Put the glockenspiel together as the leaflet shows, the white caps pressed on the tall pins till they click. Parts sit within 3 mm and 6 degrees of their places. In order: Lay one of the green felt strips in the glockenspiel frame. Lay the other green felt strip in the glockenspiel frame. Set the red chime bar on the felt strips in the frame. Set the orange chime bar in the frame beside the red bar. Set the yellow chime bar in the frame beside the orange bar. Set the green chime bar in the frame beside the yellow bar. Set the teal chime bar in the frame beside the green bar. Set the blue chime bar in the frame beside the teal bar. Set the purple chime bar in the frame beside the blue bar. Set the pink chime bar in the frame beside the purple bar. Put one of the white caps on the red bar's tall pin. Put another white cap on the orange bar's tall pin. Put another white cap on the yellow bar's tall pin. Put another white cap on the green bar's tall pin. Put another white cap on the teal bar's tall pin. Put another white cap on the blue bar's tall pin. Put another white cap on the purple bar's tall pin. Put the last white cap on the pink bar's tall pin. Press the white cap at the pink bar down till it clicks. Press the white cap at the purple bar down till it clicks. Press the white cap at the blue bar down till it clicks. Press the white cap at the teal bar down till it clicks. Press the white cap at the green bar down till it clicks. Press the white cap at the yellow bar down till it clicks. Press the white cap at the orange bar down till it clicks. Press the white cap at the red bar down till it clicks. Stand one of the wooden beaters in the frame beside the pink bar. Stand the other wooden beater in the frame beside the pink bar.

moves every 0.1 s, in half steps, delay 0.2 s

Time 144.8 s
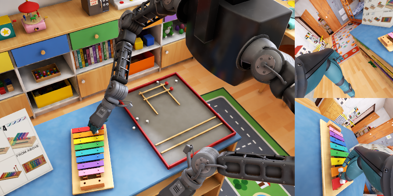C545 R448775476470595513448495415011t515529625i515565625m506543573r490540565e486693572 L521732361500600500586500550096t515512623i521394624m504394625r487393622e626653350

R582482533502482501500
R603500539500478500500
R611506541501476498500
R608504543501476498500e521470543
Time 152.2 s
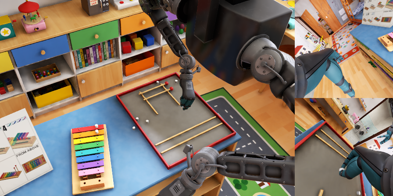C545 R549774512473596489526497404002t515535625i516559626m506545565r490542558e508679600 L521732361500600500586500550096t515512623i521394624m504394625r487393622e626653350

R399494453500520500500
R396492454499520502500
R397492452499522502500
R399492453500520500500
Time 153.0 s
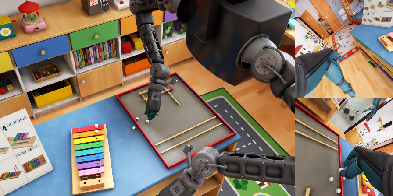C545 R504772491470595498496497400002t515535625i516559626m506545565r490542558e496682592 L521732361500600500586500550096t515512623i521394624m504394625r487393622e626653350

R398492455499520502500e474518466
R398492455499520502500
R397492452500520500500
R397492452498520499500
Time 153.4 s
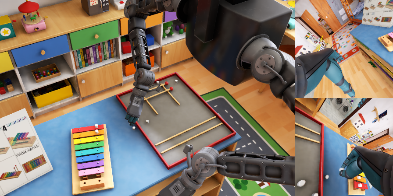C545 R485771483470595502483497401002t515535625i516559626m506545565r490542558e491684587 L521732361500600500586500550096t515512623i521394624m504394625r487393622e626653350

R399492453498520499500
R400496455500520500500t502508498m500499501r500500501
R406500457499520502500t502507498
R432516468499514502500t502508498i501493498e483518456
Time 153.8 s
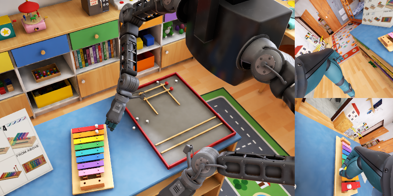C545 R464769474471596506470497405002t515535625i516559626m506545565r490542558e486688578 L521732361500600500586500550096t515512623i521394624m504394625r487393622e626653350

R461528483500508500500
R485524496t501509497i501492497m500501499r500500499
Rt500507498i500494498
hold
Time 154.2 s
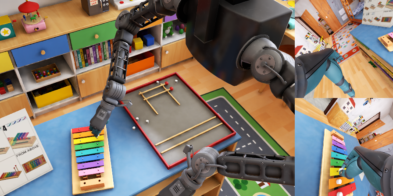C545 R449772467472595509460497408001t516535625i516559626m506544566r490542559e482692569 L521732361500600500586500550096t515512623i521394624m504394625r487393622e626653350

hold
R500502500m500499501r500500501
R502506501503500505500
R504508501504500507500
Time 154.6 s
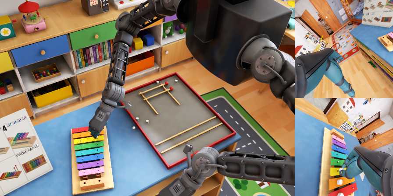C545 R449773467472596509460497409002t515536624i516560626m506545565r490542558e482693568 L521732361500600500586500550096t515512623i521394624m504394625r487393622e626653350

R504508499
R502508499
R500508500
R500508500
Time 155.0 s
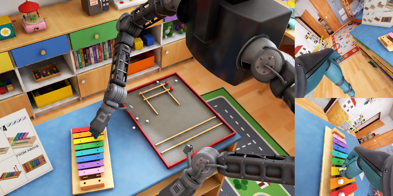C545 R449775467469594511460497409001t515536624i516560626m506544566r490542559e483694567 L521732361500600500586500550096t515512623i521394624m504394625r487393622e626653350

hold
hold
hold
Rt501503499i501497499
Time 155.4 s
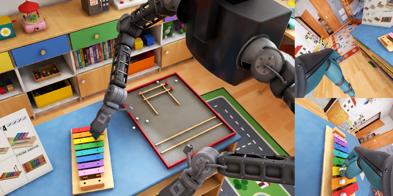C545 R449776467469594511460497409001t515536624i516560626m506544566r490542559e484695567 L521732361500600500586500550096t515512623i521394624m504394625r487393622e626653350

Rt501500500i500499500
Rt500498500i500502500
Rt500496500i499504500
Rt499493500i499506500m500500502r500499502
Rr500499504
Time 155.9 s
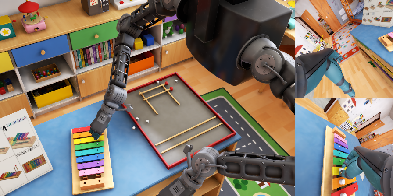C545 R449776467469594511460497409003t516534625i516561626m506544566r490542559e484695567 L521732361500600500586500550096t515512623i521394624m504394625r487393622e626653350

Rt500497500i500502500m500500502r500499505
Rm500500502r500499505
Rm500500502
Rm500500502
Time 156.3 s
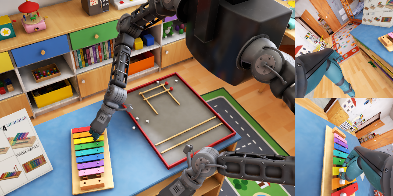C545 R449776467469594511460497409012t515528625i515566626m507544568r490541563e484695567 L521732361500600500586500550096t515512623i521394624m504394625r487393622e626653350

R500498500m500500502r500500501
R500494500m500500502
R507482506m500500502
R521464514499502498500m500500502
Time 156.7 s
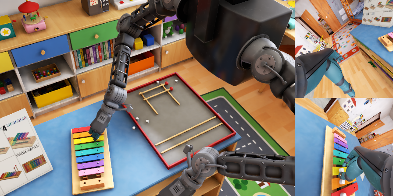C545 R449776467469594511460497409011t515528625i515566626m507544571r490540566e484695567 L521732361500600500586500550096t515512623i521394624m504394625r487393622e626653350

R548466530496502493500m500500502
R574484546493504488500m500500502
R594502557494504486500
R599508561492504485500
